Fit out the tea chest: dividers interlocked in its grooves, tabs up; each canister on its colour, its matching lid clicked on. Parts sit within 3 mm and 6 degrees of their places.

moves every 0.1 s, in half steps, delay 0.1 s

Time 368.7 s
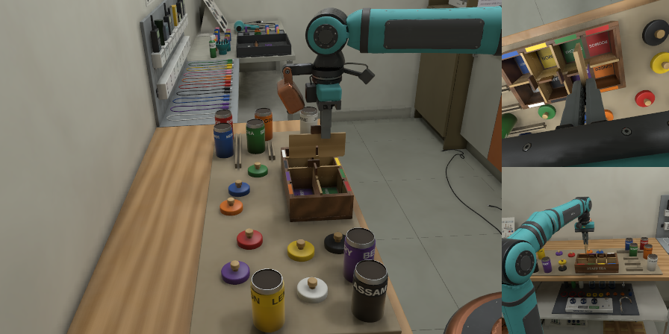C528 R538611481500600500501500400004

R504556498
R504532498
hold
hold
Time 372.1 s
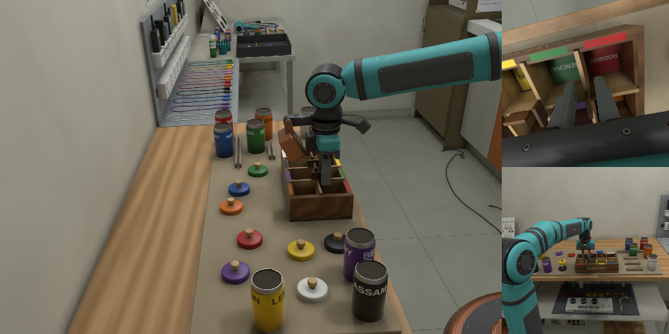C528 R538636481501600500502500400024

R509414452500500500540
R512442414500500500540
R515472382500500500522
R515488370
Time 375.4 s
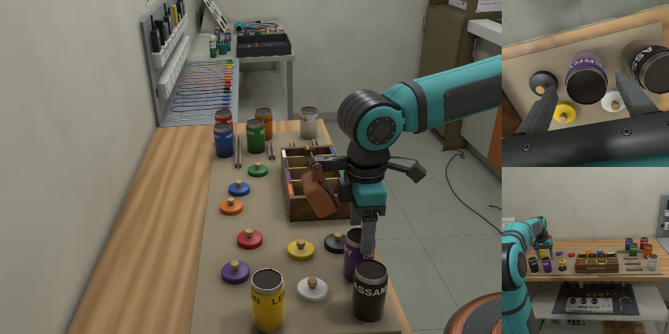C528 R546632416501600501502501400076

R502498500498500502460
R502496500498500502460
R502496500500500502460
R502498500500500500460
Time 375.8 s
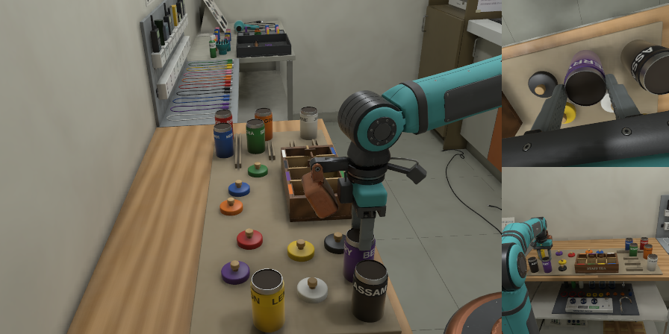C528 R546632416500600500502500400051

R502498500500500500490
R502498502500500500490
R502498502500500500490
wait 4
R502474502
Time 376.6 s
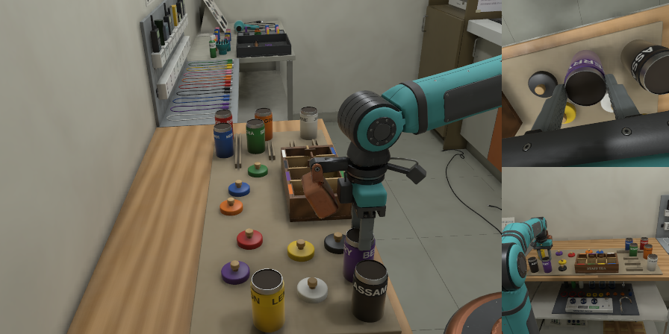C528 R546632416500600500502500400050

R502450506500502500500
R497416524500510500500
R491396546500522500500
R481394574500532500500
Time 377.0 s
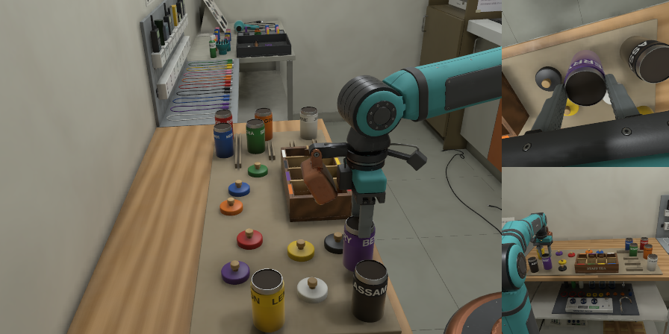C528 R545623418500600500499500400050

R474406599500538500500
R471426617500538500500
R469442629500540500500
R466456635502540500500
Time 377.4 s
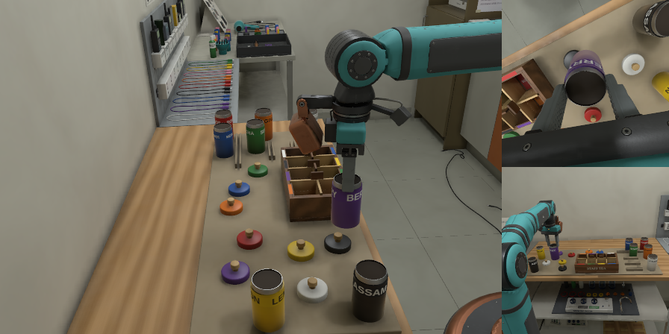C528 R541609433500600499479499402050

R465468641502540500500
R464478641502540499500
R464484644503540501500
R464488642503540501500
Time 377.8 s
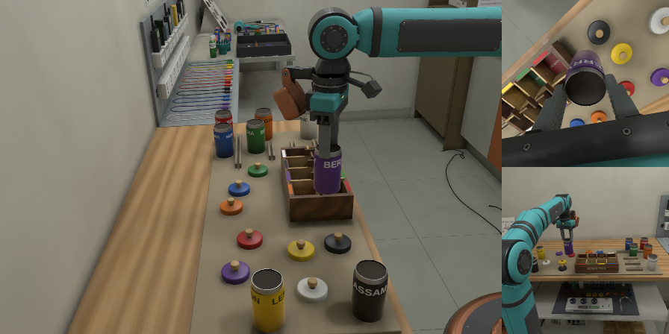C528 R535604456500600499457499410050

R464492642503540501500
R467496630502536499500
R470500618502532499500
R477502589502524499500
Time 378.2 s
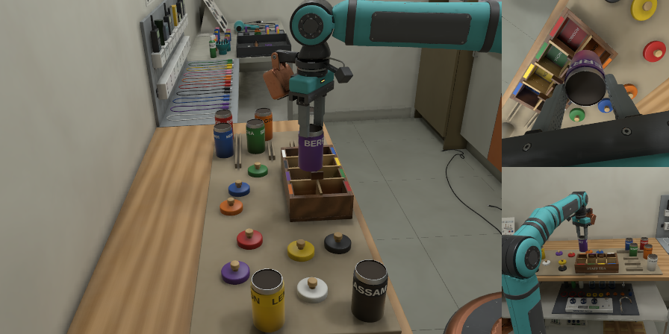C528 R529603478500600499439500421050

R485500564501518502500
R493500535
hold
hold
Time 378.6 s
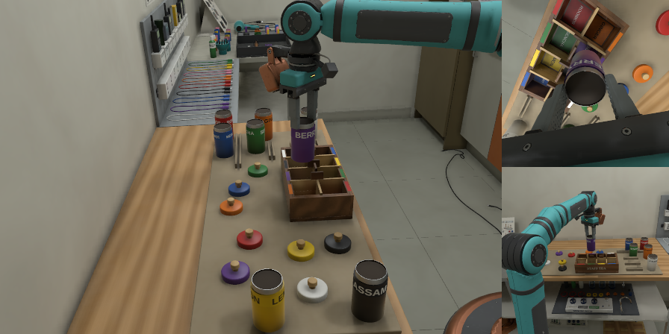C528 R526603489500600500431500428050

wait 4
R500496497
hold
hold
hold
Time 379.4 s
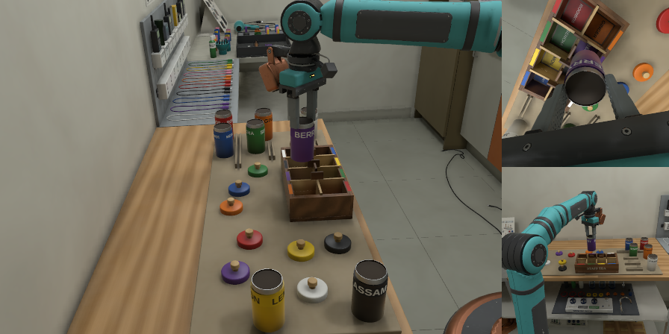C528 R526603489500600500431500428050

hold
R501512499501500499500
R503526497
R503536497
R504540499
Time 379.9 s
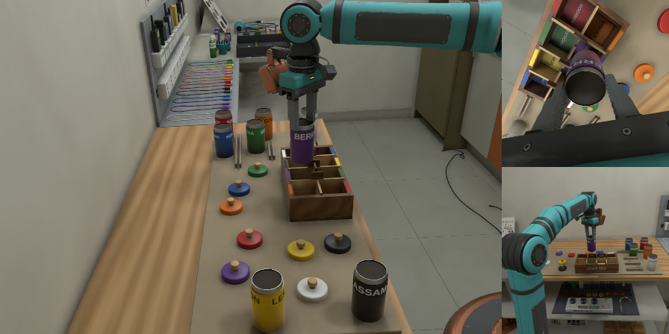C528 R526606488500600500431501428050

R503544500
R503552500
R501560499
R501562499
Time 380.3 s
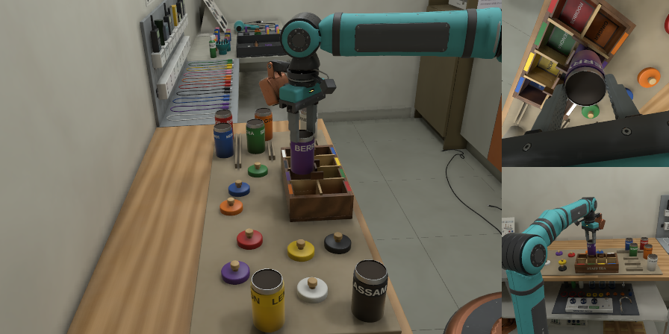C528 R526613488501600500431501428050

R501564499
R503562500
R503552500
R503540500
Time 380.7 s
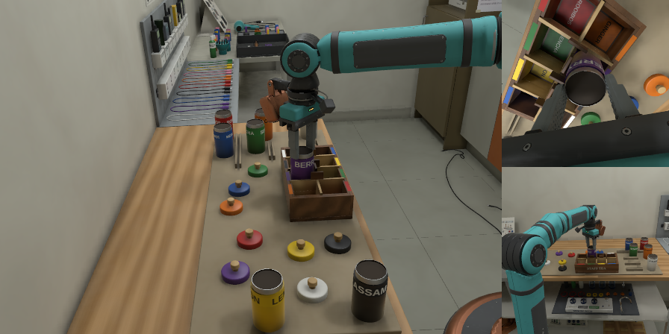C528 R526624488501600501431501428050

R503526500
R501514499500500500513
R501506499
hold
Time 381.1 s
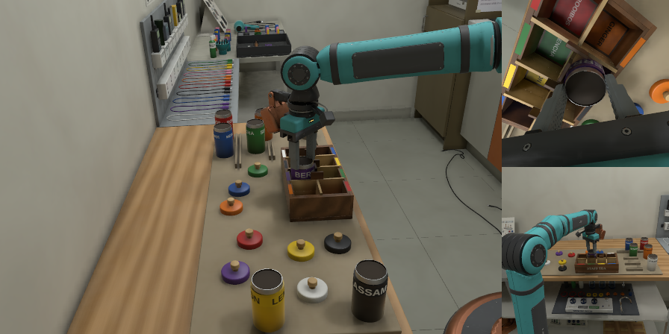C528 R526629488501600500431501428053

hold
hold
hold
R501478501
R498460507500500500513
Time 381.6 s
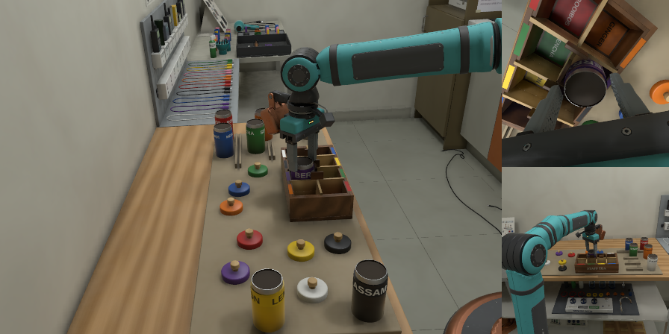C528 R526630488501600500431501428063

R485458539
R471470577
R459486608
R455494621
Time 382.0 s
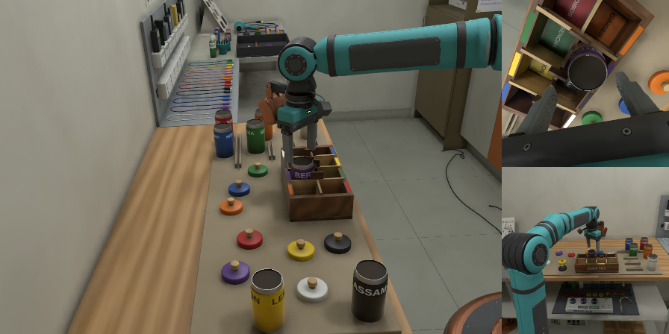C528 R523624496501600500431501428076

R453496625
R452498626
R452498626
R452500626
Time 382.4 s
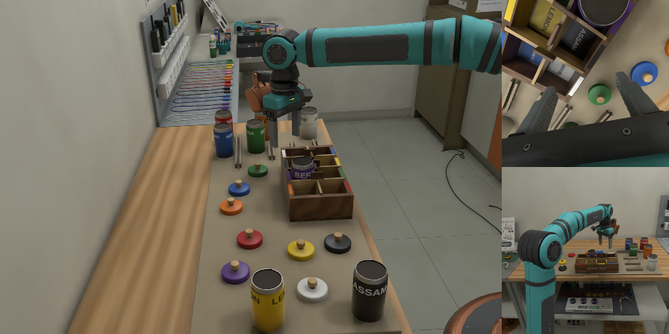C528 R516624513501600500431500428076

R452498626
R452498626501500501500
R450498625
R452498623
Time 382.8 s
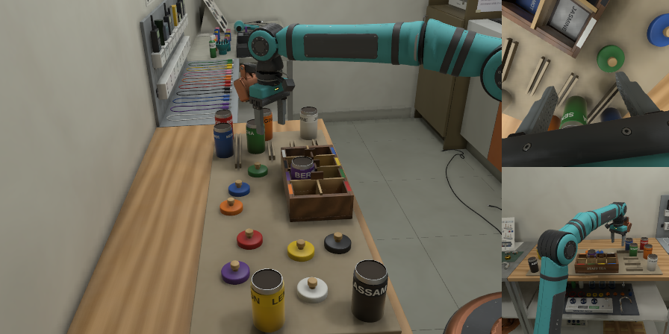C528 R507624534501600500431500428076

R456498614
R462500597
R473500573
R482498548
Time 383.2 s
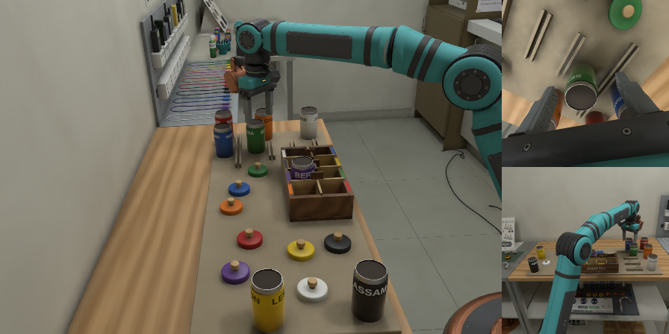C528 R499624555500600500431500428076

R491498525
hold
hold
hold
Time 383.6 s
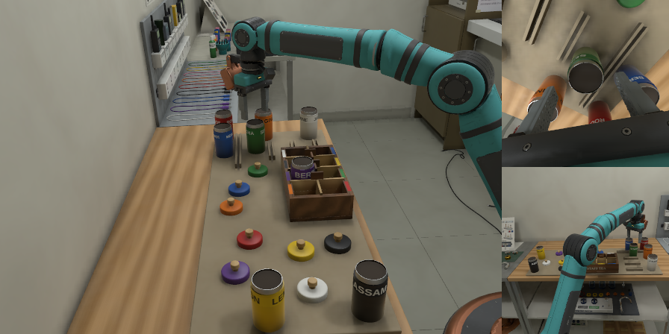C528 R497624560500600500431500428076

hold
R500516500
R500532500
R500540500
R500536497
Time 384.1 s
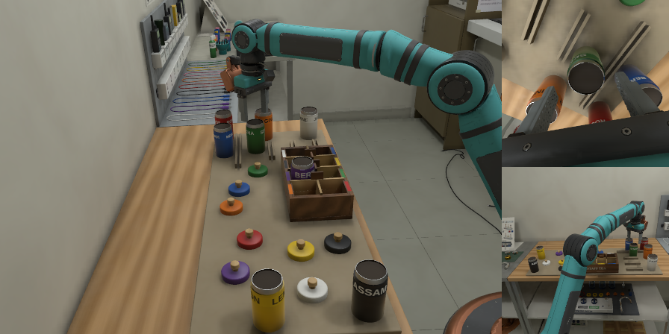C528 R497627561500600500431500428076

R502522496
hold
hold
R501498499499500501460
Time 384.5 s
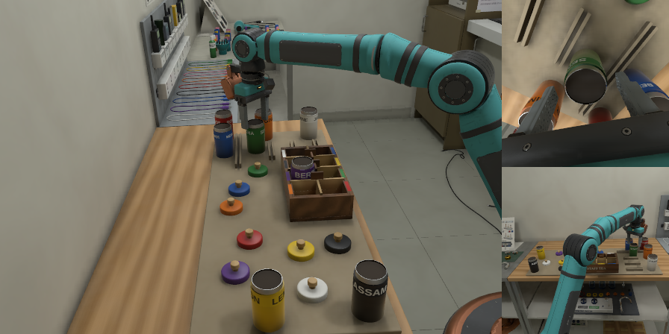C528 R497632560500600500431500428076

R501498499499500501460
R501498499500500500460
R501498499500500500460
R500498497500500500490
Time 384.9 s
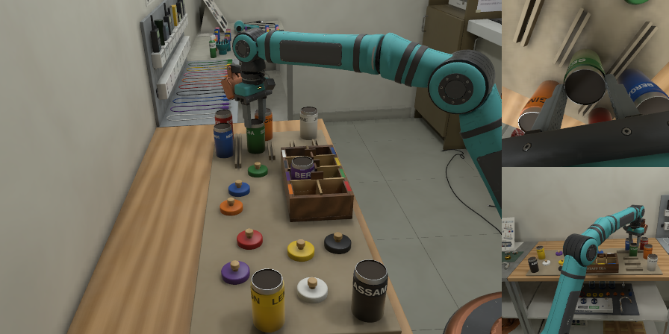C528 R497632561500600500431500428051

R500498497500500500490
R500498497500500500490
hold
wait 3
R503476497
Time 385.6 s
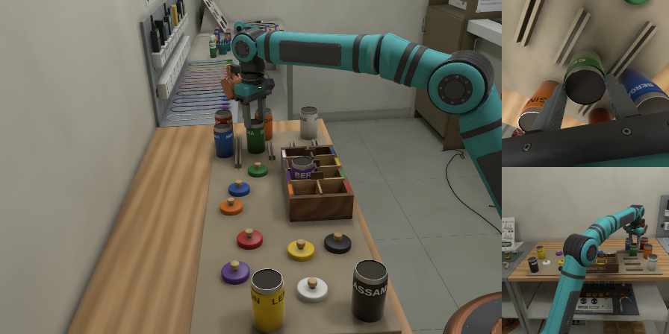C528 R497632561500600500431500428051

R504452493
R515418478
R526398458
R541396433
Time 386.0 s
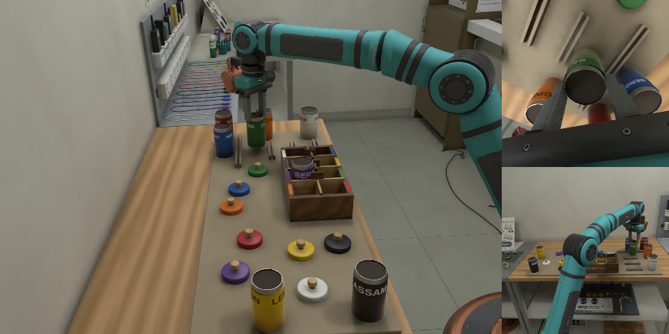C528 R498624559500600500431500428051

R554408415
R563426398
R569440390
R572454384
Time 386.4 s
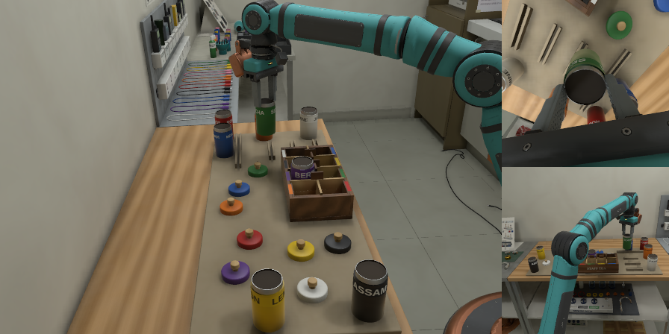C528 R506610545500600500431500428051

R575464382
R575472379
R575478379
R575484379
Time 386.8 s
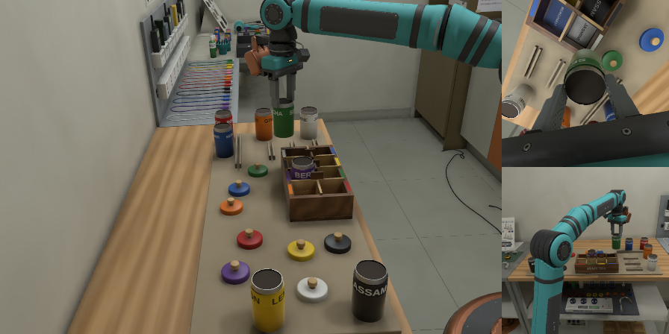C528 R520604524500600500431500428051

R576488380
R578492379
R576494380
R569496390
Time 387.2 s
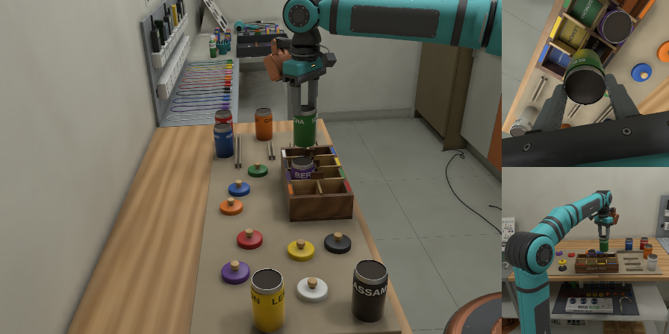C528 R531603507500600500431500428051

R560496404
R547498428
R534498448
R519498471
